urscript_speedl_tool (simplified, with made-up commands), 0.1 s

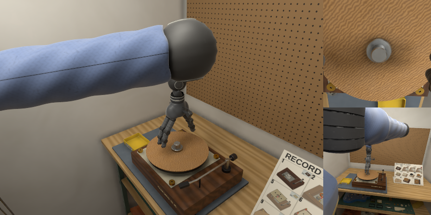R 47 586 835, -1 100 0, -82 0 -57, 152, tips 0 -92 177, 15 90 178, -15 90 178. Base. Camera 796, -2 47 88, 100 5 0

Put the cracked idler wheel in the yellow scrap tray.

speedl(in_tool([0.000, 0.000, 0.000, 0.00, 0.00, 0.00]), a=5)
rq_move(0)
set_thumb([0.000, 0.026, 0.010])
set_index([0.000, -0.077, 0.023])
set_middle([0.000, -0.072, 0.022])
set_base([0.000, 0.000, 0.00])
